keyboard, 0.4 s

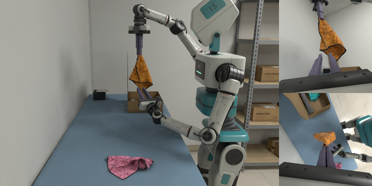R -1 124 1553, 1 100 0, 86 0 -52, 2. L 11 349 1516, -36 -42 83, 92 1 40, 27. Base. Camera 611, 0 24 97, 100 0 0

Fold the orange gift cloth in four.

R> a7 r5 s4 e10 x1 L> a9 r8 w12 i6 q2 j2 x4
